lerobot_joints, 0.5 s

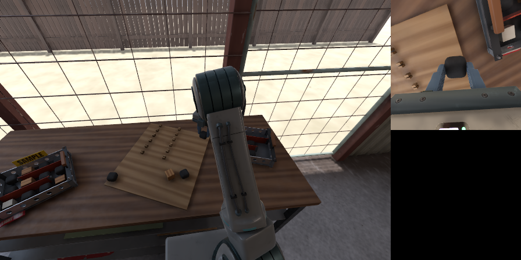R joints -16 34 -20 95 14 54 28, 596 15 992, 0 0 -100, -60 -80 0, 40. Torso joints 547. Base. Camera 6 139 1565, 73 -10 -68, -13 -99 0
{"j1.pos": -16.0, "j2.pos": 33.7, "j3.pos": -20.0, "j4.pos": 95.1, "j5.pos": 13.8, "j6.pos": 53.5, "j7.pos": 27.9, "grip.pos": 36, "t1.pos": 547.3, "forward.pos": 0.0, "left.pos": 0.0, "turn_left.pos": 0.0}

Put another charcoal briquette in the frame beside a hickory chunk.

{"j1.pos": 0.7, "j2.pos": 38.6, "j3.pos": -19.6, "j4.pos": 85.0, "j5.pos": 14.1, "j6.pos": 58.6, "j7.pos": 3.9, "grip.pos": 33, "t1.pos": 547.0, "forward.pos": 0.1, "left.pos": 0.0, "turn_left.pos": 0.0}
